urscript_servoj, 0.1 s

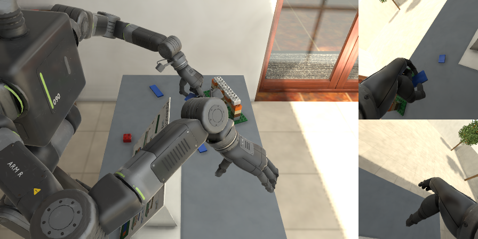R joints 86 37 -80 95 -124 78 -121, 567 -146 1095, 0 0 -100, 100 0 0, 96, tips 15 -12 123, 21 106 124, 4 106 125, -13 107 122, -28 104 102. L joints -8 64 -6 115 57 -52 5, 385 355 906, 0 1 -100, -93 36 0, 15, tips 18 -26 107, 18 -68 107, 6 -45 63, -10 -42 56, -22 -41 51. Torso joints 381. Base. Camera 478 -599 1688, -11 72 -69, 99 15 0
servoj([1.5078, 0.6432, -1.3942, 1.6551, -2.1586, 1.3619, -2.1205]) # right
rq_move(0) # right
set_thumb([0.015, -0.012, 0.123]) # right
set_index([0.021, 0.106, 0.124]) # right
set_middle([0.004, 0.106, 0.125]) # right
set_ring([-0.013, 0.107, 0.122]) # right
set_little([-0.028, 0.104, 0.102]) # right
servoj([-0.1332, 1.1146, -0.0984, 2.0137, 0.9989, -0.9137, 0.0880]) # left
rq_move(214) # left
set_thumb([0.018, -0.026, 0.107]) # left
set_index([0.018, -0.068, 0.107]) # left
set_middle([0.006, -0.045, 0.063]) # left
set_ring([-0.010, -0.042, 0.056]) # left
set_little([-0.022, -0.041, 0.051]) # left
set_torso([0.381])
set_base([0.000, 0.000, 0.0000])

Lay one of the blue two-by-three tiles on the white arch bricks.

servoj([0.0787, 1.0108, -0.1678, 1.9056, 0.8466, -1.0581, 0.2741]) # left
rq_move(254) # left
set_thumb([0.019, -0.042, 0.100]) # left
set_index([0.020, -0.053, 0.100]) # left
set_little([-0.021, -0.041, 0.051]) # left
set_base([0.000, 0.000, 0.0002])
